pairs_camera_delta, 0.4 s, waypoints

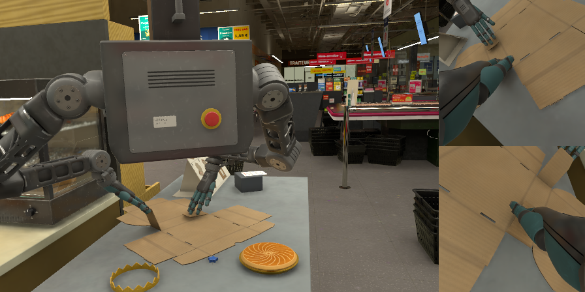R -26 240 1506, 26 90 37, -70 43 -57, 29, tips 56 104 74, 26 139 103, 5 157 98, -17 145 98. L -330 247 1231, -11 99 5, -73 -5 -68, 28, tips 55 -104 75, 27 -143 97, 5 -150 107, -17 -145 98. Base. Camera 1344, -4 -98 -17

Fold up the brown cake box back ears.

R: position x=+1 y=+3 z=+0 rotation rx=+0.5 ry=+0.0 rz=-1.0 grip=-1 thumb thumb_x=+0 thumb_y=+0 thumb_z=-1 index index_x=+0 index_y=+5 index_z=-6 middle middle_x=+0 middle_y=-5 middle_z=+6 ring ring_x=+0 ring_y=-1 ring_z=+0 | L: position x=+57 y=+6 z=+53 rotation rx=-4.8 ry=-0.7 rz=+4.9 grip=+1 thumb thumb_x=+0 thumb_y=+0 thumb_z=+0 index index_x=+0 index_y=+0 index_z=+0 middle middle_x=-1 middle_y=-4 middle_z=-6 ring ring_x=+0 ring_y=+0 ring_z=-1 | base forward=+0 left=+0 turn_left=+0.0
